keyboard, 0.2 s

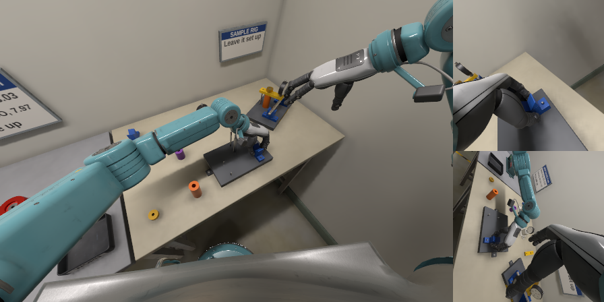R 219 247 326, 7 95 30, -97 0 24, 96, tips 15 -12 123, 21 106 124, 4 106 125. L 118 466 330, 12 97 -20, -87 1 -49, 24, tips 15 -26 125, 21 -64 125, 4 -65 125. Base. Head -6 55. Camera 1310, 0 82 58, 100 0 0

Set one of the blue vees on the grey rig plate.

L> r9 z10 thumb 0 5 0 index 0 -7 0 middle 0 -6 0
